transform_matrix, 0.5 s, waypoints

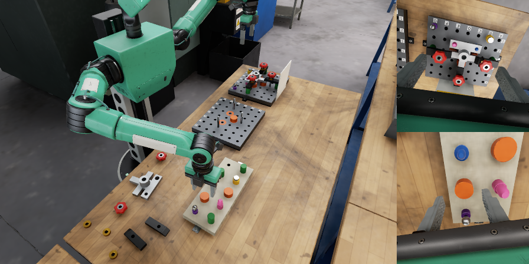R 723 -302 78, 0 0 -100, 97 25 0, 59. L 387 452 286, 0 0 -100, -18 98 0, 110. Base. Camera 1070 -684 824, -50 54 -67, 75 66 -4
right matrix: -0.254 0.967 -0.005 0.723 0.967 0.254 0.000 -0.302 0.001 -0.005 -1.000 0.078; gripper: 0.059
left matrix: -0.984 -0.179 -0.003 0.387 -0.179 0.984 -0.005 0.452 0.004 -0.004 -1.000 0.286; gripper: 0.110
base: 0.000 0.000 0.000

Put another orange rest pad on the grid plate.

right matrix: -0.255 0.967 -0.001 0.725 0.967 0.255 -0.003 -0.303 -0.003 -0.002 -1.000 0.057
left matrix: -0.984 -0.179 -0.003 0.387 -0.179 0.984 -0.005 0.453 0.004 -0.005 -1.000 0.286
